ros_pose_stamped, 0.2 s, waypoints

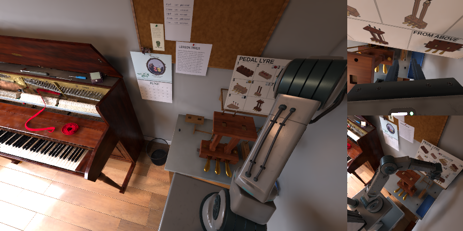R 587 -236 425, 14 4 -99, 32 -95 1, 29. Base. Camera -2 172 920, 62 18 -76, 28 -96 0
pose: {position: {x: 0.5869, y: -0.2361, z: 0.4252}, orientation: {x: -0.984, y: -0.164, z: -0.075, w: 0.008}}
gripper: {position: 0.0295}
base: {forward: 0.0000, left: 0.0000, turn_left: 0.000}

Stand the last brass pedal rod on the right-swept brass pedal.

pose: {position: {x: 0.5877, y: -0.2348, z: 0.4111}, orientation: {x: -0.983, y: -0.165, z: -0.074, w: 0.008}}
